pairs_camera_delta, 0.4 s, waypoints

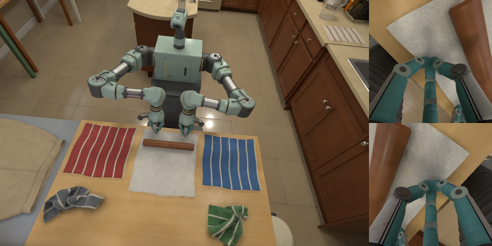R -163 42 1135, -9 77 63, 6 -63 77, 0, tips 0 -5 148, 6 3 148, -5 4 147. L 5 60 1136, -9 77 63, -5 63 -78, 0, tips 0 6 148, 6 -3 148, -5 -3 148. Base. Camera 1848, 7 -57 -82

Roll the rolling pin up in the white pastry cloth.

R: position x=-10 y=+0 z=-14 rotation rx=-9.1 ry=-1.2 rz=+0.0 grip=+73 thumb thumb_x=+0 thumb_y=-39 thumb_z=-2 index index_x=+34 index_y=+20 index_z=-1 middle middle_x=-36 middle_y=+19 middle_z=-1 | L: position x=+13 y=+1 z=-14 rotation rx=-8.9 ry=-0.8 rz=-0.2 grip=+75 thumb thumb_x=+0 thumb_y=+39 thumb_z=-1 index index_x=+36 index_y=-21 index_z=-1 middle middle_x=-36 middle_y=-21 middle_z=-1 | base forward=+0 left=+0 turn_left=+0.0
